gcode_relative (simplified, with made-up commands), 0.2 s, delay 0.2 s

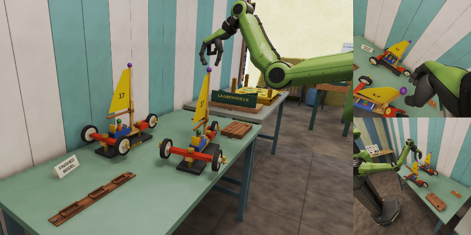R 660 4 421, 2 0 -100, 92 39 2, 37, tips 15 21 124, 24 73 126, 7 73 126, -10 40 66. Base. Camera -86 681 493, 78 -54 -31, -56 -83 3

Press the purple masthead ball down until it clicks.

G91 G1 X6.4 Y-23.2 Z-3.9 A-0.4 B-2.7 C-1.9 S37.4
